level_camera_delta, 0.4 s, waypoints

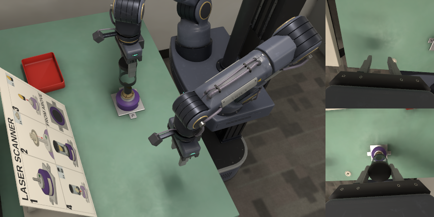R -37 819 725, 0 100 0, -39 0 92, 57. L 125 869 448, 0 100 1, -35 0 94, 46. Base. Camera 1014, 7 82 57, 100 -9 0

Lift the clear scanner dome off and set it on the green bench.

R485494548500536500490 L487499522500500500500 B500500500
